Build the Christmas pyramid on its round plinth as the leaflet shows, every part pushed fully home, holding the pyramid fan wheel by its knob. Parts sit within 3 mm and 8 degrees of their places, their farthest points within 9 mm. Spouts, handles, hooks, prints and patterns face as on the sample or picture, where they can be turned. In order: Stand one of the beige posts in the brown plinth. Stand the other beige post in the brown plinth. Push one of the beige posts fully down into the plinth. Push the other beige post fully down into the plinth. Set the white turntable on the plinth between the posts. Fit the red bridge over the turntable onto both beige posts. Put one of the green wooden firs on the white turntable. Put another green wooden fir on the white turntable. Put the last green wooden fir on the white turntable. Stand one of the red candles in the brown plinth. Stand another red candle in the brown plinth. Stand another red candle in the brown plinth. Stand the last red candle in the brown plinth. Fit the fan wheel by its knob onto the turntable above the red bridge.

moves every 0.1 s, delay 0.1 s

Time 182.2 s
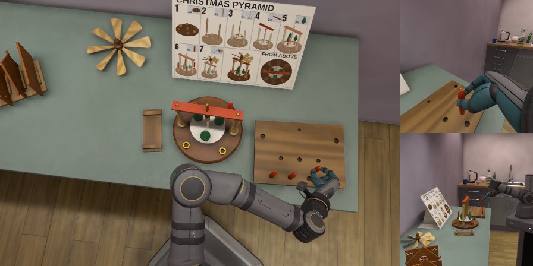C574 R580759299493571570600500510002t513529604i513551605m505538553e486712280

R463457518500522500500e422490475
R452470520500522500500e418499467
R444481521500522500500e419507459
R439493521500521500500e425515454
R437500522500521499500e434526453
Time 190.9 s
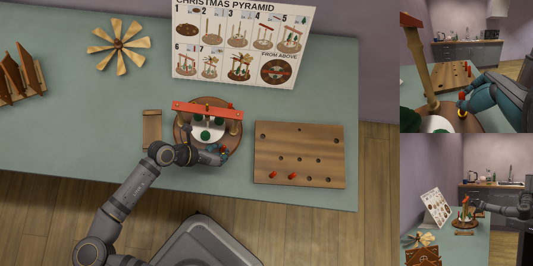C574 R515779317547570554577498436003t513528604i513550605m505537561e431747241

Ri502489496m500500497
Rm500500497
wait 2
Rt502515495i502486495m500500497
R500501501499500498500t502517494i502483493
R499502502498500498500
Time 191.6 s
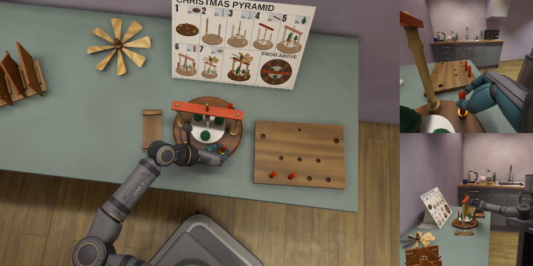C574 R515779317548569554577496436002t513529604i513550605m505537555e431748241

R499503502498500498500t502518494m500500498
R499504502t502515494i503485494
R500505501t501517494i503483493m500501498
R500506501
R500506501
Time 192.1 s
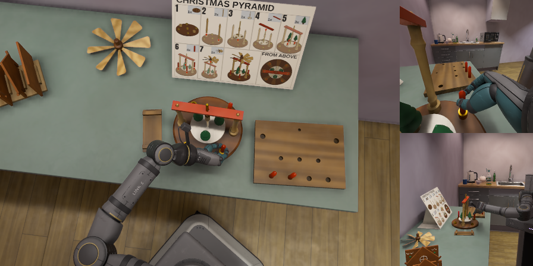C574 R515780317549569553577494436002t514529604i513550605m505538553e431749241

R500506501
R500506501
R500506501
R500506501
R500506501
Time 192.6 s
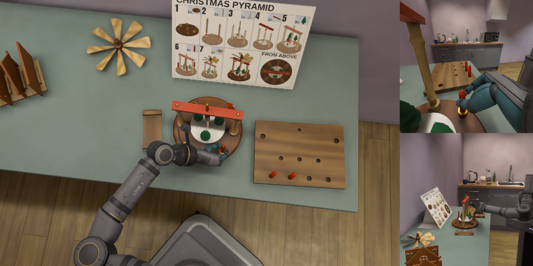C574 R515781317549569553577494436002t515529604i513550605m505538553e431749241

R500500501500500500500
hold
hold
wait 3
R500501500499500501500t500517494
Rt500508497i501492497
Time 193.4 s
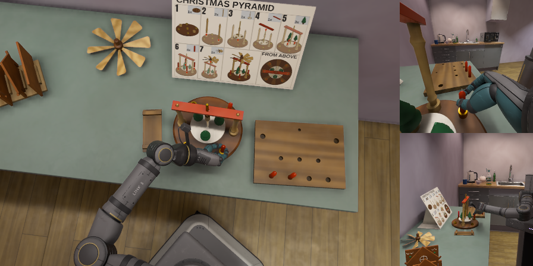C574 R515780318549569553577494436002t514529604i513550605m505538553e431749241

Rt500499500i500501500
R499500499
R498499499t500499500i500501500
R497496497t500498500i500502500
R495492494t500497500i500503500
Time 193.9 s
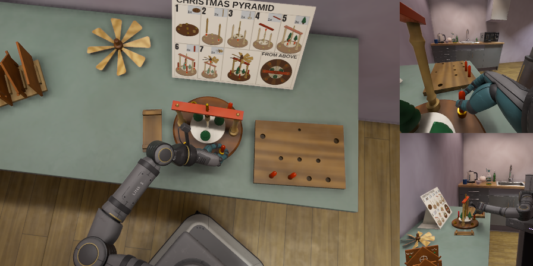C574 R515780317549570552577494436006t514527605i513552605m505538553e431748240

R492485489t500491500i500510500m500500502
R491479485500501500500t499489500i499511500m500499506
R503474482500505501500m500500506
R520473481499509502500i500504500m500500505
R540479480499514504500m500500504
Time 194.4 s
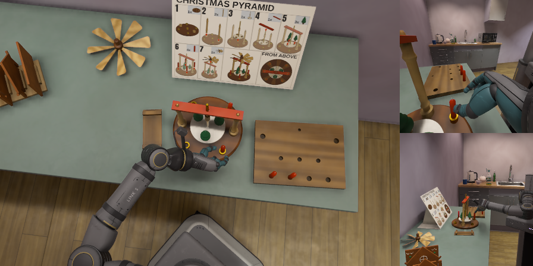C574 R514771311550570550574495433022t513516605i512564605m505537558e429744237

R552488480499516504500m500499504
R559497480499518504500
R561502480499518504500e524495547
R561505480499518505500
R559506480499518505500
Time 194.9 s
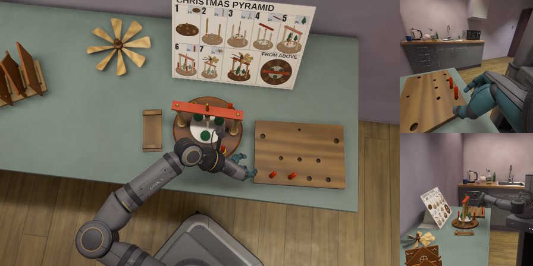C574 R539769301556575535555498416023t513515604i513564605m505536562e437739255

R555508482499516504500
R550509484499514503500
R542513488500512503500
R533515493500510502500
R524516498500507501500
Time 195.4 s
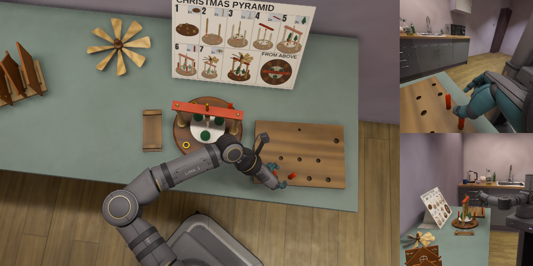C574 R560774295558578522536500407023t513515604i513564605m505536562e452738271

R517515501
R509510502
hold
R500501501500500501500
hold
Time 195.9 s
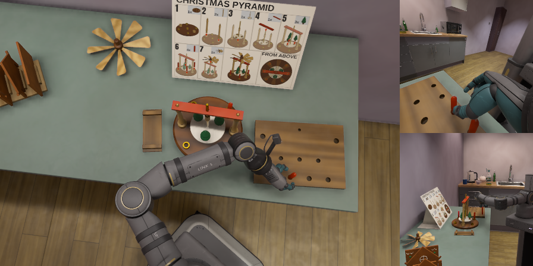C574 R564778295558579520533500405023t513515604i513564605m505536562e456739274

hold
hold
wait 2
R505506502t500501500i500499500
R509513504500500499500t500506499i500494499m500500499
R511516505t500502500i500498500m499500500
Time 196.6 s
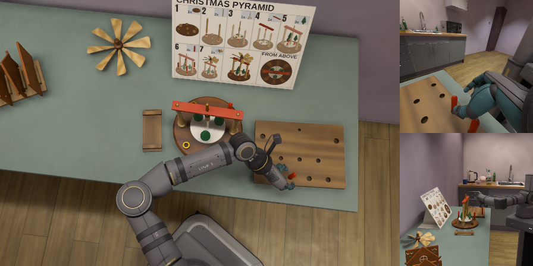C574 R565780296558579520533500405021t513516604i513562605m505536562e458740275

R510513504t500504500i500496500m499500500
R506508503t500510498i501491498m500500498
R504505502t500502500i500498500m501500500
Rt500498500i500502500
hold
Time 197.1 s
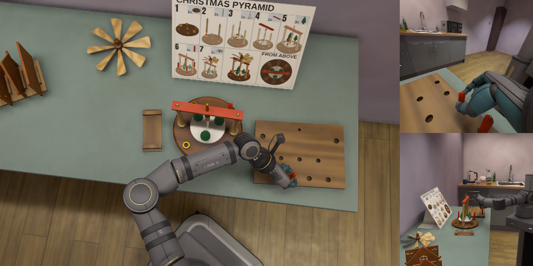C574 R568784297559579520533500405013t513522604i513558605m506536561e461742276

Rm500500501
hold
hold
Rt500504500i500496500
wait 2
Rt500503500i500496500
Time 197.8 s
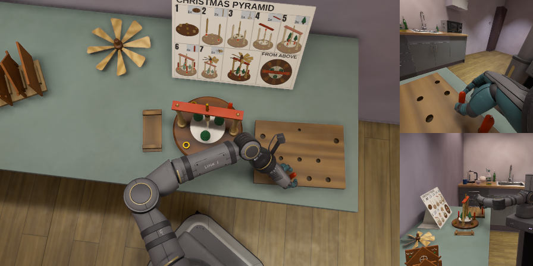C574 R568784297558579520533500405011t513523604i513556605m506536562e461742276

Rt500503500
Ri500496500
Rt500503500i500496500
Rt500503500i500496500
Rt500503500i500496500
Rt499503500i500496500
